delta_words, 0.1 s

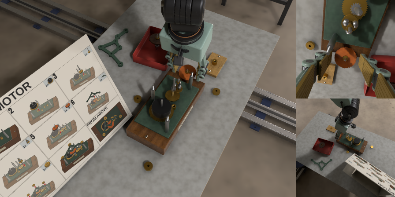R 129 763 661, 13 96 26, -89 0 46, 72. Camera 834, 0 81 58, 100 0 0

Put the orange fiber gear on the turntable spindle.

R up 1 tipaway 0 close 22
